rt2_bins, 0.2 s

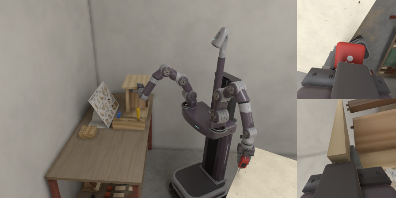R 389 -508 1070, -21 -98 0, 1 0 -100, 22. L 90 480 874, 0 0 -100, 77 -64 0, 46. Base. Camera 1125 1264 1908, -38 -81 -45, -90 43 0

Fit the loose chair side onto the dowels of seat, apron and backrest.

0 128 128 124 127 130 128 255 128 128 128 128 128 128 158 128 128 128
